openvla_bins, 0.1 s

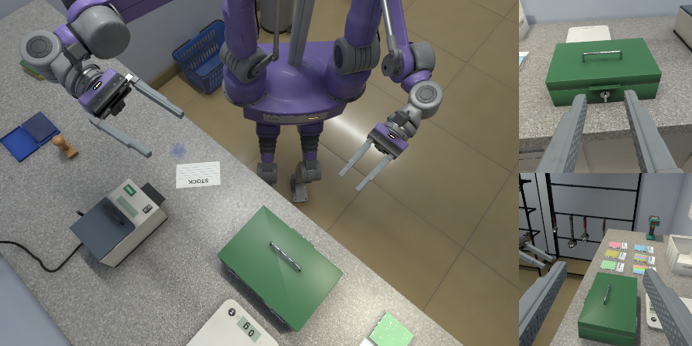R -172 -73 573, 84 55 -4, -53 79 -31, 80. L 212 15 756, -66 75 8, -71 -66 24, 38. Camera 873, 0 -42 -91

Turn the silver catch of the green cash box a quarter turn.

128 128 128 128 128 128 255 119 142 138 129 132 125 100
